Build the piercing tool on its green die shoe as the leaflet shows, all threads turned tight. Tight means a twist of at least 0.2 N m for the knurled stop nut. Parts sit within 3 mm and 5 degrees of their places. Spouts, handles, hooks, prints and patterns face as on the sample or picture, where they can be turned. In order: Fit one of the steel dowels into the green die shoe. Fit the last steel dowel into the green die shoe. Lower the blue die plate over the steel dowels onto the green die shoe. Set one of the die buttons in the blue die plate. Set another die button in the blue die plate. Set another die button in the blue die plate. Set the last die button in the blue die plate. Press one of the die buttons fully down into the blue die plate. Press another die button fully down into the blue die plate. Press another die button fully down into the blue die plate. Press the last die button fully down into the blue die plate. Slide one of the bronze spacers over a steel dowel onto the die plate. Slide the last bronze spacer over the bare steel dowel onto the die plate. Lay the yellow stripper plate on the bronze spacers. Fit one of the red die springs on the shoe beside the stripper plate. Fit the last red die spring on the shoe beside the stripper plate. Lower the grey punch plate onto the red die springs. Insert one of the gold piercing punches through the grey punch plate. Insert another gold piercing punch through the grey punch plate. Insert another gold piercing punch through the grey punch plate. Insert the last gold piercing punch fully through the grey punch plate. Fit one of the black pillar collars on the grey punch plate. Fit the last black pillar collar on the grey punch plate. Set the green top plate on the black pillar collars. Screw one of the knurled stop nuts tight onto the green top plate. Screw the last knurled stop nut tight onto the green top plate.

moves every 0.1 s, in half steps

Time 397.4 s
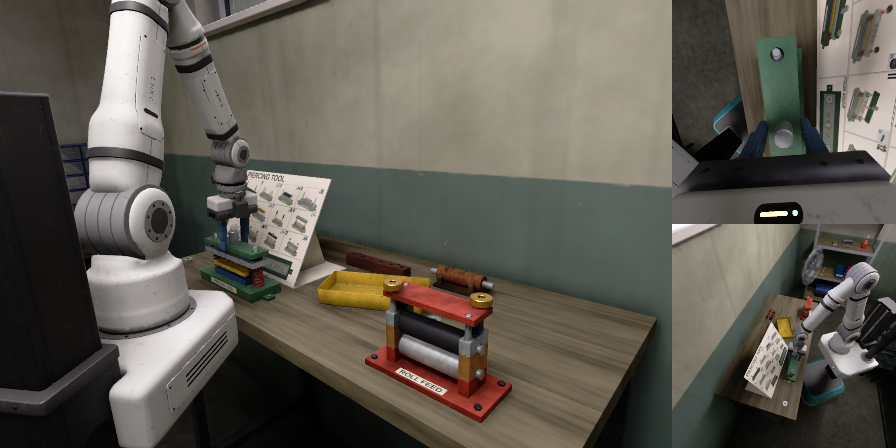C515 R434573496490599510572500569047e426438439

R501502501
R501500501
R500496500
R499480499
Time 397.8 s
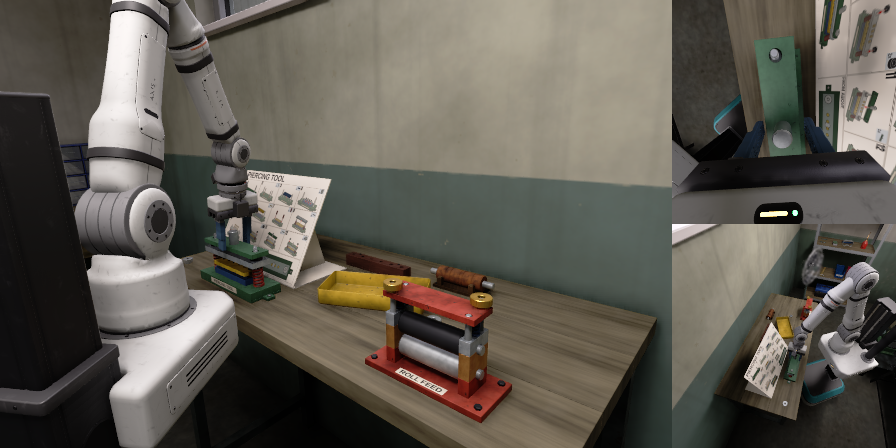C515 R435572496490599510573500569057e426438439

R499464499
R500452497
R497452500
R489462512500498500500
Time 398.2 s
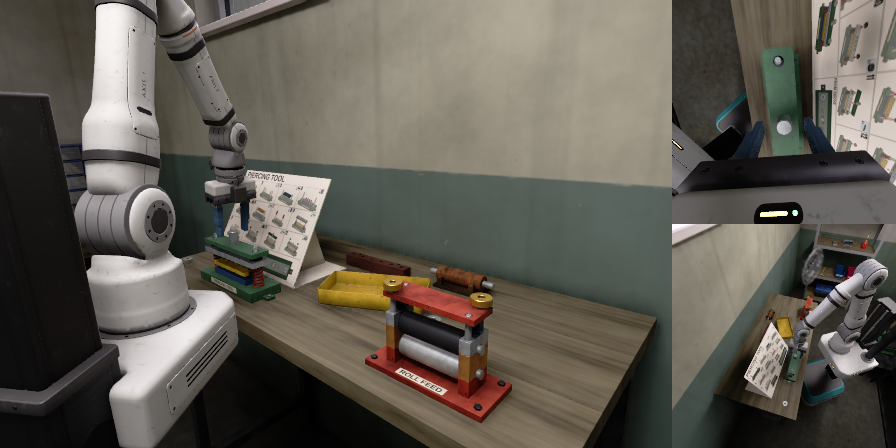C515 R434563496490599510573500569057e424436431

R475472524500496500500
R455478543499490499500
R436480557497484497500
R423494568496478496500
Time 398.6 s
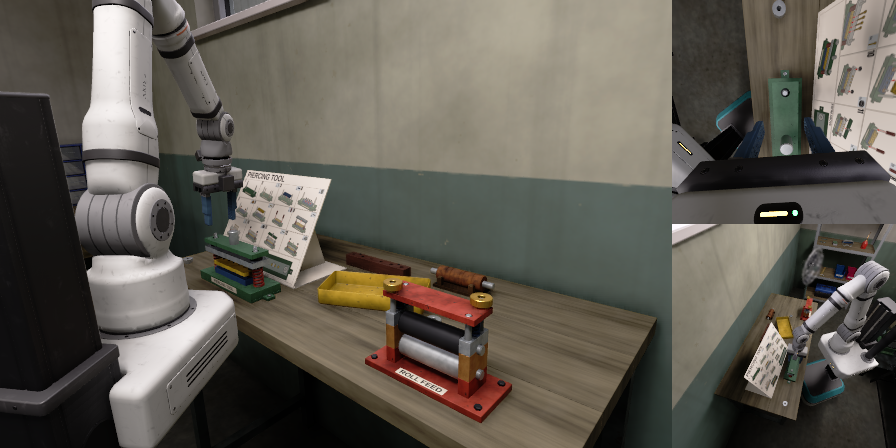C515 R423558506491599508566500575057e421436433

R419510572497476494500
R420528571497472494500
R426542568496470496500
R429554565496468496500
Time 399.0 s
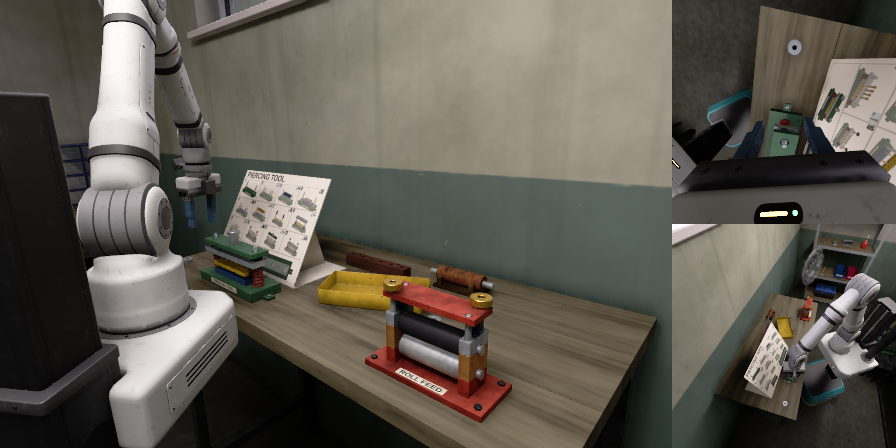C515 R406565521495600503549500587057e416442449

R433562563498466496500
R436564563500466494500
R440564564500468494500
R446560561498470496500
